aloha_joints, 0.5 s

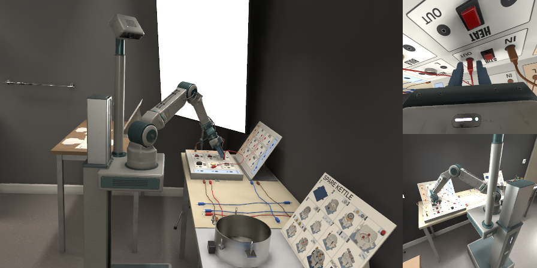R joints -49 54 6 83 -55 46 112, 540 434 67, 52 -18 -83, 34 94 0, 27. Torso joints 560. Base. Camera 170 -1601 683, 11 97 -23, 99 -9 7
[-0.850, 0.949, 0.106, 1.440, -0.967, 0.809, 1.960, 0.24, 0.560, 0.000, 0.000, 0.000]

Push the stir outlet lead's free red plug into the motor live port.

[-0.824, 0.802, 0.169, 1.477, -0.876, 0.892, 1.829, 0.33, 0.560, 0.000, 0.000, 0.000]
